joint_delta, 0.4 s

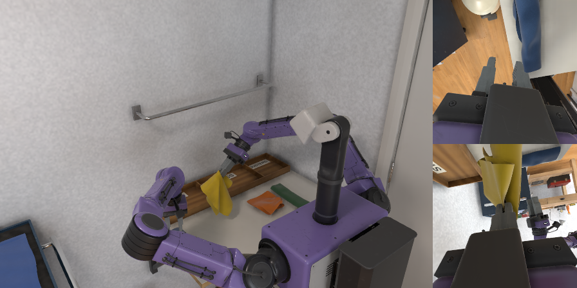R joints 133 15 30 74 41 -70 108, 593 -31 222, -1 77 -64, -100 -2 0, 2. L joints 143 52 42 110 -38 -89 46, 484 255 157, 8 -2 -100, -38 -92 -1, 32. Torso joints 679. Base. Camera -462 694 1001, 74 -49 -45, -57 -82 -3

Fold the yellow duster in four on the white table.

R492466518407517432577498 L541543509598356609614500
